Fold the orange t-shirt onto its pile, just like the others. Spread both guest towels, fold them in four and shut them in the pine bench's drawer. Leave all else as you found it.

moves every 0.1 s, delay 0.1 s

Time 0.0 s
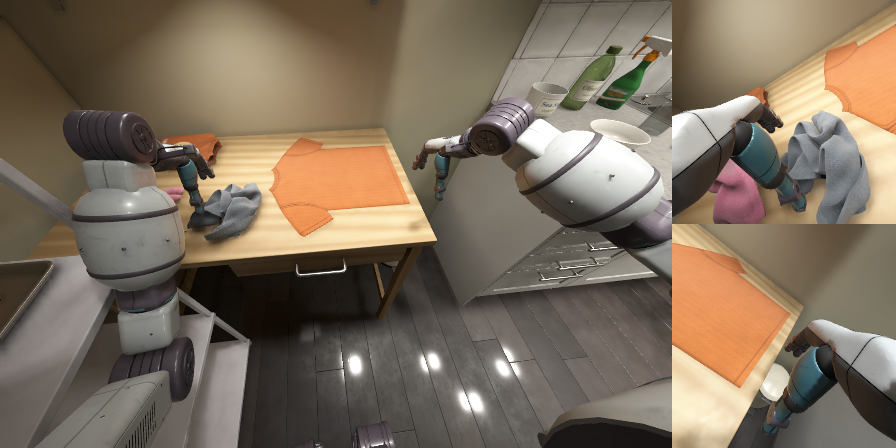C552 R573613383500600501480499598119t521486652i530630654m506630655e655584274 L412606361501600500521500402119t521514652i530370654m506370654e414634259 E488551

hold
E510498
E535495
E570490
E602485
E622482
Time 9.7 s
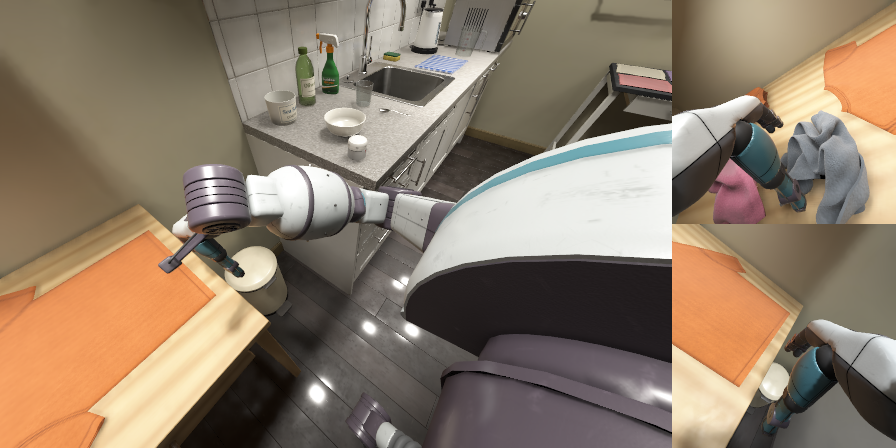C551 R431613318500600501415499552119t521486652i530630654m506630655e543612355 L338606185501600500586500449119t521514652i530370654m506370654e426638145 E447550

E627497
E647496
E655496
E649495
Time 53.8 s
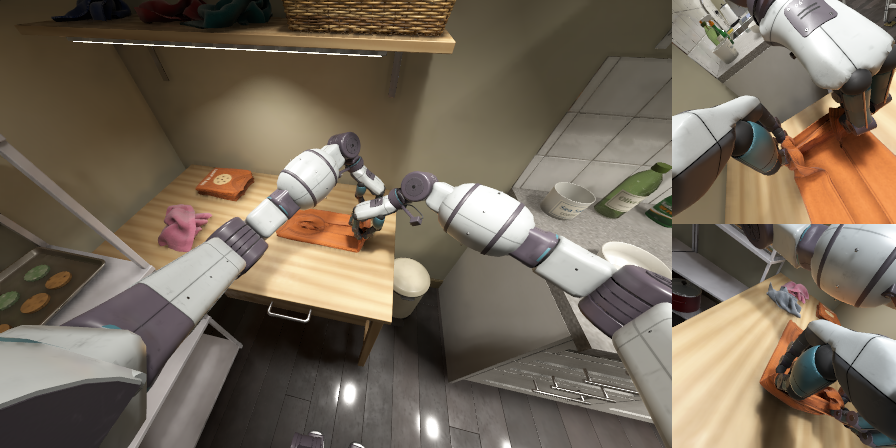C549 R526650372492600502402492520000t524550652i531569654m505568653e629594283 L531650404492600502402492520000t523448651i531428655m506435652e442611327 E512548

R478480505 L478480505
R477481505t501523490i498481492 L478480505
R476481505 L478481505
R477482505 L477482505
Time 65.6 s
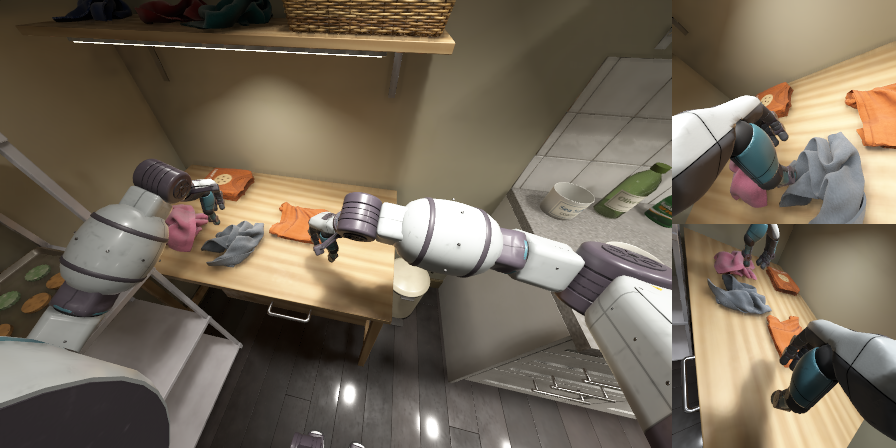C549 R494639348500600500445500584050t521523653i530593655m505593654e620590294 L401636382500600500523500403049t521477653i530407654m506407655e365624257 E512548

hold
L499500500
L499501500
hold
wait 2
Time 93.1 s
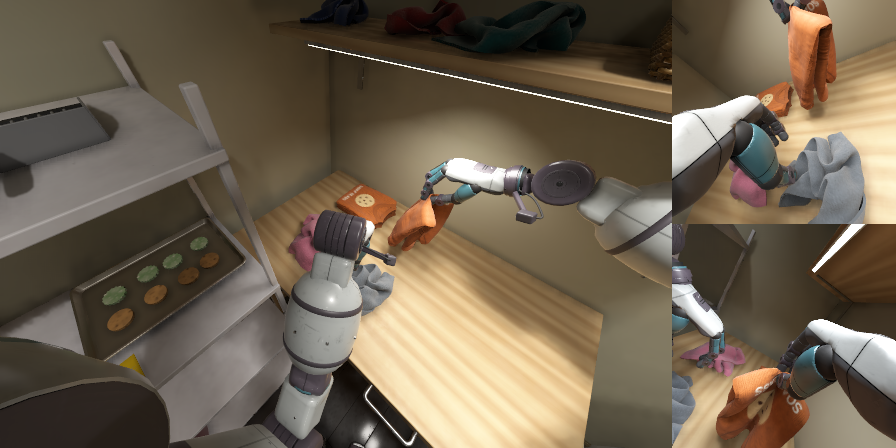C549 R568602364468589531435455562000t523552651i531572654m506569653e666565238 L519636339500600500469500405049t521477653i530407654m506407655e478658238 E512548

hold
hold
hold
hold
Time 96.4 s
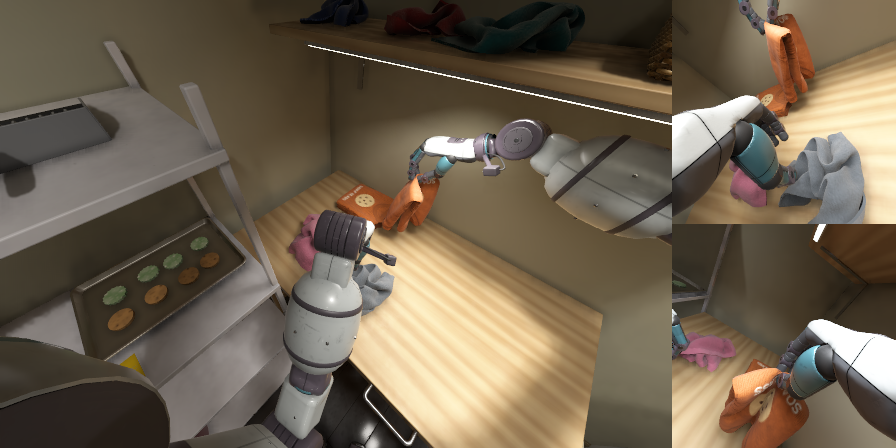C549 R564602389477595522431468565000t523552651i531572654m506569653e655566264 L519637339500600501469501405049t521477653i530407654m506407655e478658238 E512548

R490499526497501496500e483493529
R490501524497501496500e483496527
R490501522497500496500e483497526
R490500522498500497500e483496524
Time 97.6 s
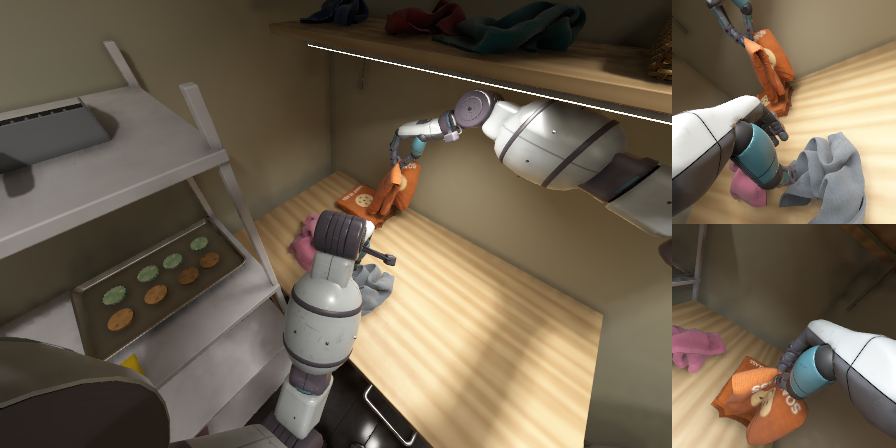C549 R555603409487598512429482568000t523552651i531571654m506569653e638562289 L519637339500600500469500405049t521477653i530407654m506407655e478658238 E512548

R500500500500500499500
hold
hold
hold
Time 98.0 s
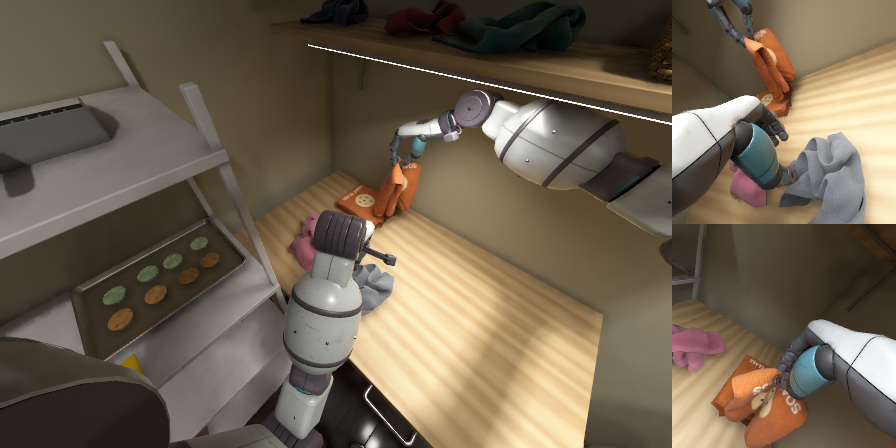C549 R555603409488599512429483568000t523552651i531571654m506569653e638561289 L519637339500600500469500405049t521477653i530407654m506407655e478658238 E512548

hold
hold
hold
hold
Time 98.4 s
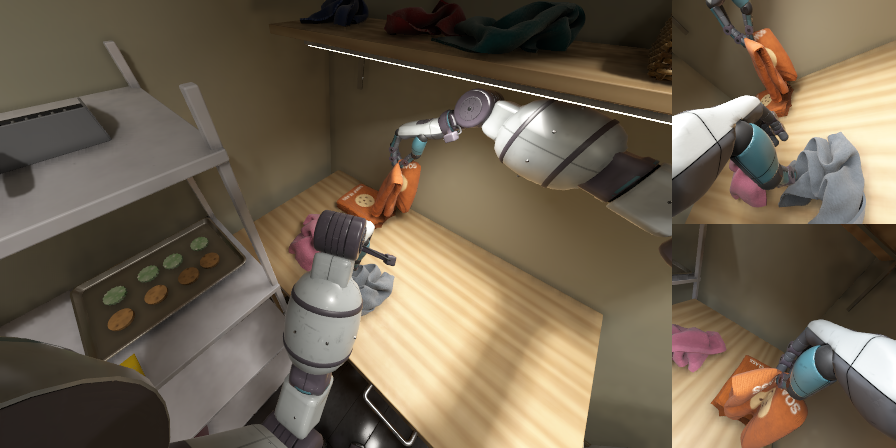C549 R555603409488599512429483568000t523552651i531571654m506569653e638561289 L519637339500600500469500405049t521477653i530407654m506407655e478658238 E512548

hold
hold
hold
hold
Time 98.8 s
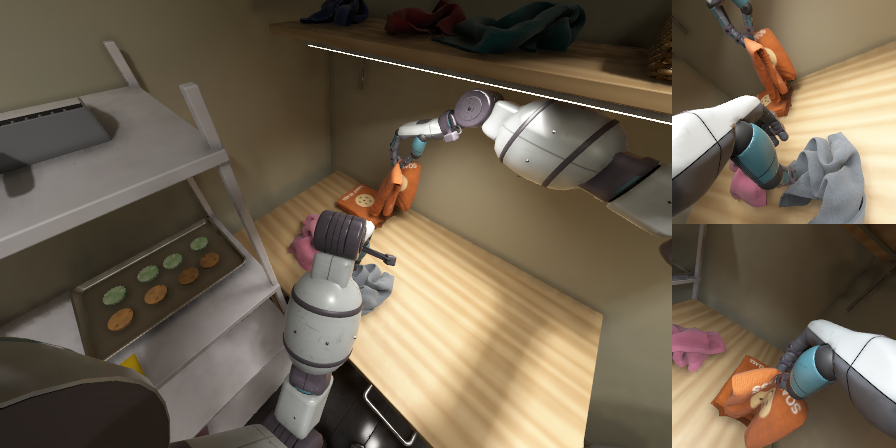C549 R555603409488599512429483568000t523552651i531571654m506569653e638561289 L519637339500600500469500405049t521477653i530407654m506407655e478658238 E512548

hold
hold
hold
hold
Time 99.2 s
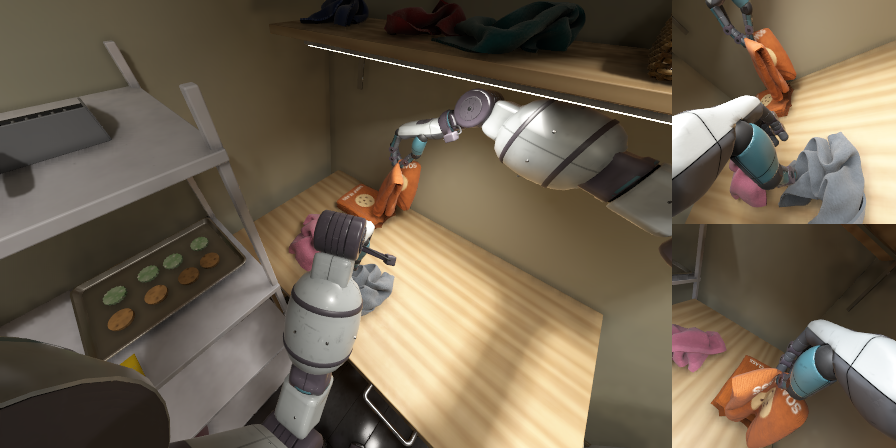C549 R555603409488599512429483568000t523552651i531571654m506569653e638561289 L519637339500600500469500405049t521477653i530407654m506407655e478658238 E512548

hold
hold
hold
hold
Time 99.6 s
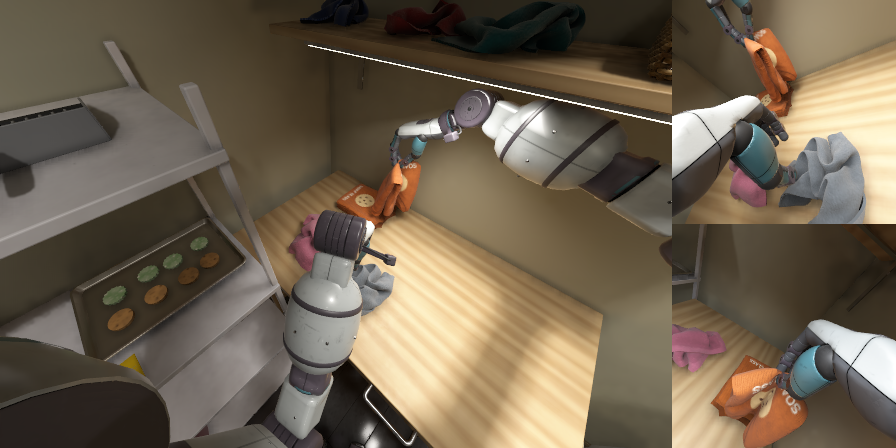C549 R555603409488599512429483568000t523552651i531571654m506569653e638561289 L519637339500600500469500405049t521477653i530407654m506407655e478658238 E512548

hold
hold
hold
hold
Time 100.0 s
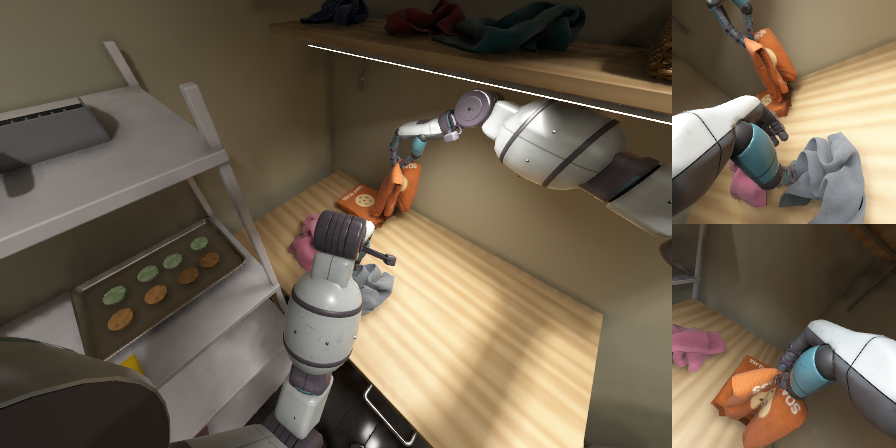C549 R555603409488599512429483568000t523552651i531571654m506569653e638561289 L519637339500600500469500405049t521477653i530407654m506407655e478658238 E512548

hold
hold
hold
hold
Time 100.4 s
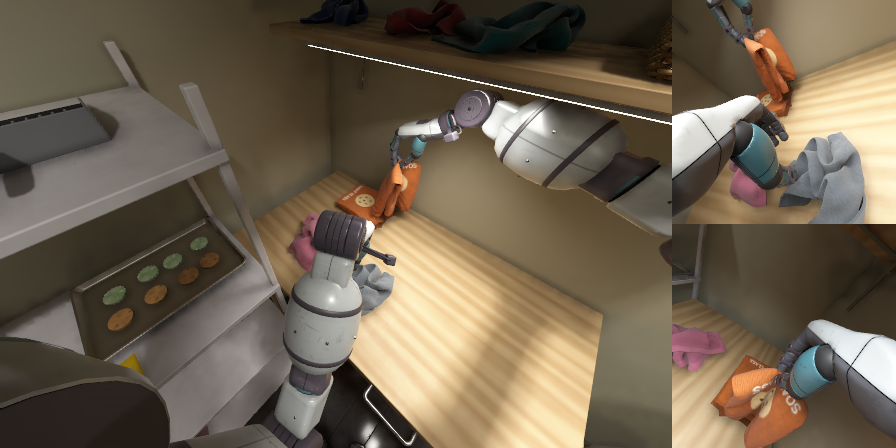C549 R555603409488599512429483568000t523552651i531571654m506569653e638561289 L519637339500600500469500405049t521477653i530407654m506407655e478658238 E512548

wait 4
R497506502
R495512505499500499500
R492517507498500498500
R490516510498500498500
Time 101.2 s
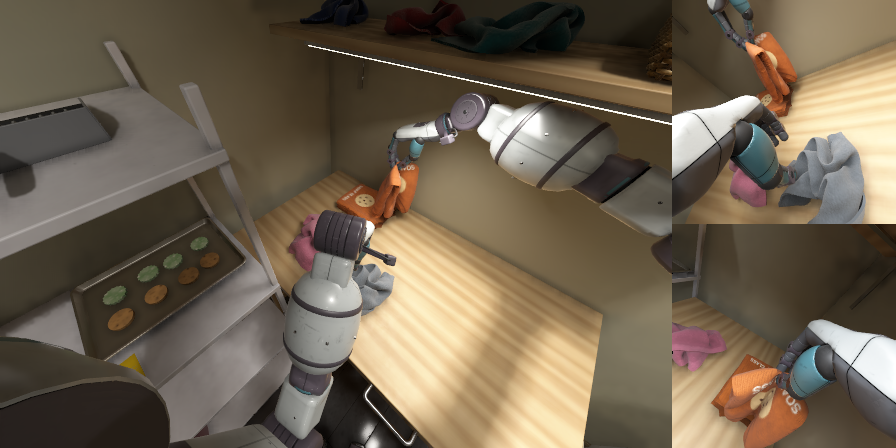C549 R554605409488599511429483568000t523552651i531571654m506569653e637562290 L519637339500600500469500405049t521477653i530407654m506407655e478658238 E512548

R488517511498500498500
R486519514498500498500e481502516
R482520517498500497500e477501519
R480520519498500497500e474503521
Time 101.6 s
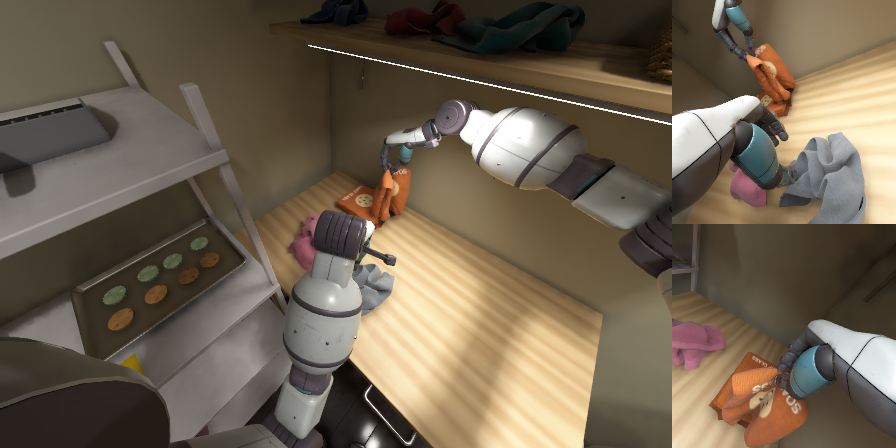C549 R549613415491599508428488569000t523552651i531571654m506569653e631564295 L519637340500600501469500405049t521477653i530407654m506407655e478658238 E512548

R478523520498500497500e472506522
R479524520498500497500e470507521
R479522520498500497500e468505520
R480523519
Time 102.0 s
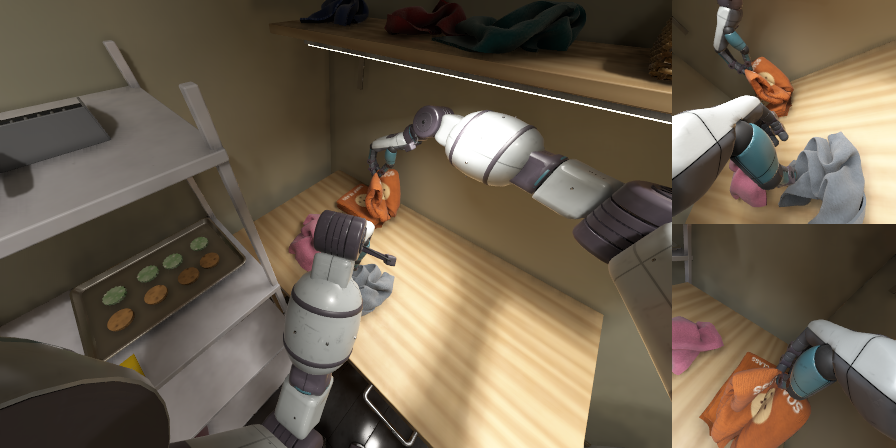C549 R541621421495600505428493569000t523552651i531571654m506569653e619566304 L519637339500600500469500405049t521477653i530407654m506407655e478658237 E512548

R480524519499500498500
R480526519498500497500
R481524519498500497500
R482524517499501497500
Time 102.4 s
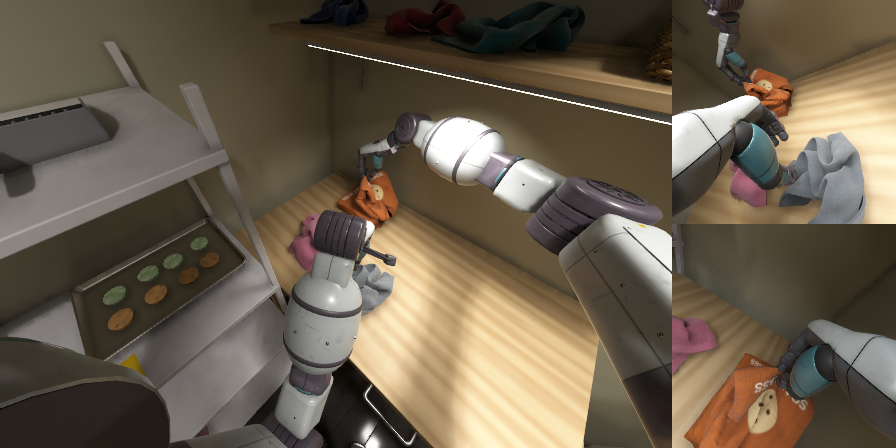C549 R533631429497600501428497569000t523552651i531571654m506569653e605569312 L519637339500600501469500405049t521477653i530407654m506407655e478658238 E512548

R484524515499501497500
R486522514499500498500
R487522513499500498500
R488521512499500498500
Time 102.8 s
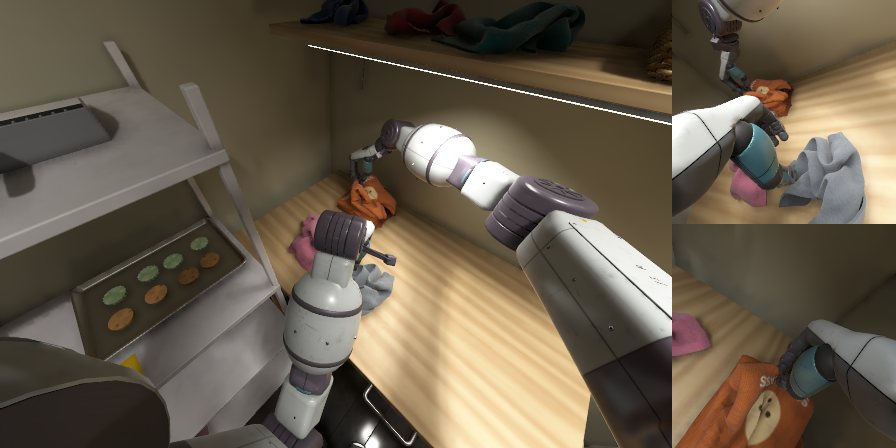C549 R527641435501600499428501569000t523552651i531571654m506569653e590573317 L519637339500600501469500405049t521477653i530407654m506407655e478658238 E512548

R488519511499500498500
R490518509499500498500
R492517507499500498500
R494515506
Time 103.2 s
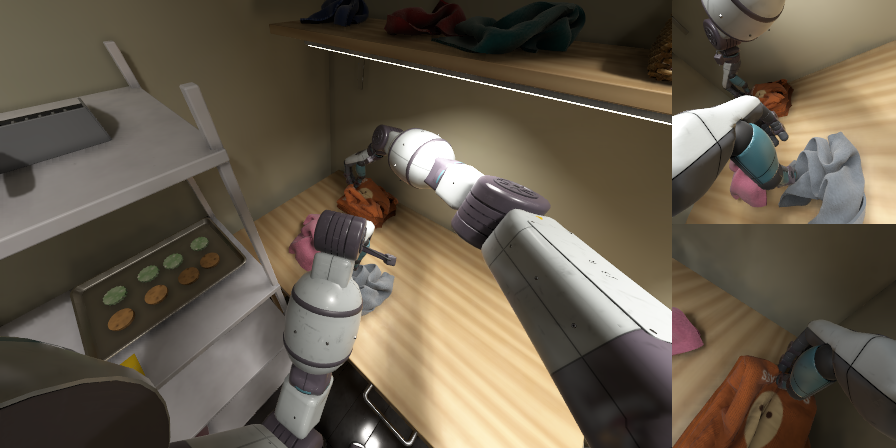C549 R522649440503600496428505569000t523552651i531571654m506569653e576575320 L519637339500600500469500405049t521477653i530407654m506407655e478658238 E512548

R495512506500500499500
R496510505500500499500
R498506503
hold
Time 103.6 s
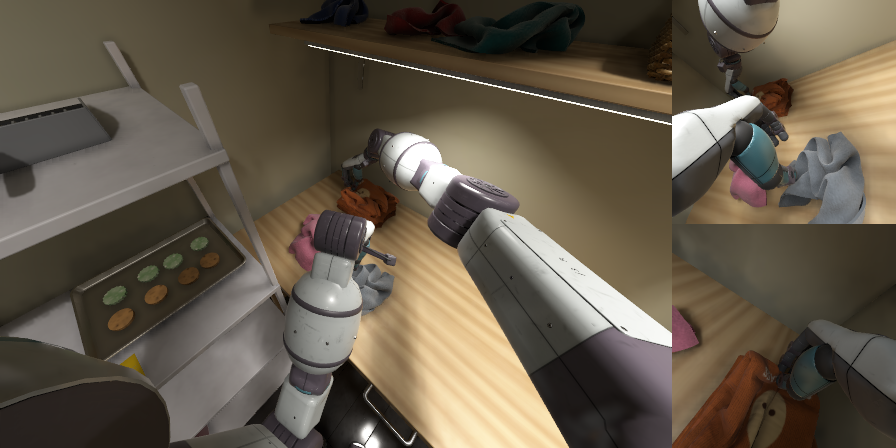C549 R520654442504600495428506569000t523552651i531571654m506569653e564576322 L519637339500600500469500405049t521477653i530407654m506407655e478658238 E512548

hold
R500500500
hold
hold
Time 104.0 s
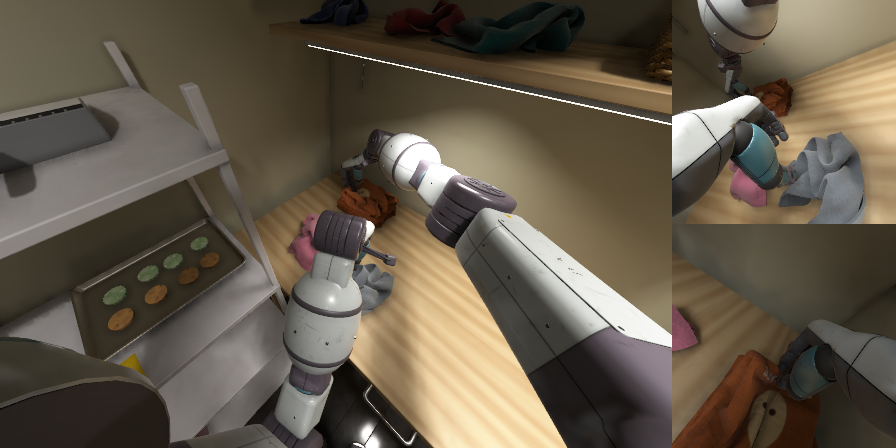C549 R520655442505600495428507569000t523552651i531571654m506569653e563576322 L519637339500600500469500405049t521477653i530407654m506407655e478658238 E512548

hold
hold
R500503501
R499505501t501520492
Rt500514495i498486495m500496499
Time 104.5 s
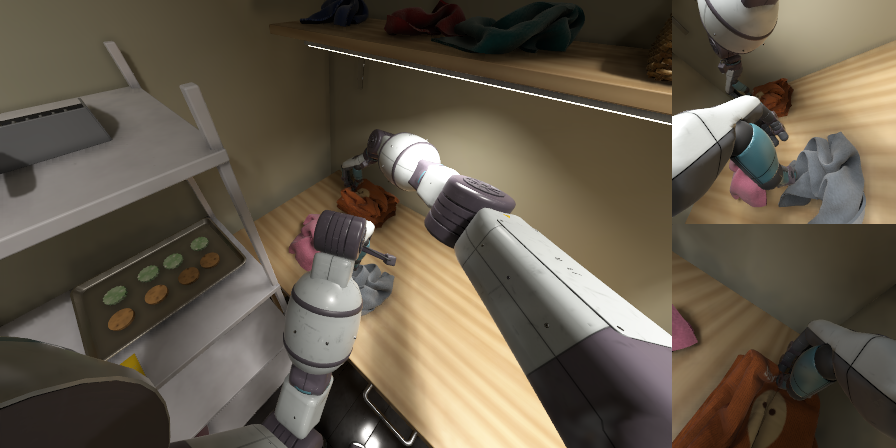C549 R520655442505600495428507569000t523552651i531571654m506569653e563576322 L519637339500600500469500405049t521477653i530407654m506407655e478658238 E512548

Rt499501500i499495499m500501501
Rt498492502i499502500m500505502
Rt499490502i500503500m500505501
R501501501t499490502m499505501
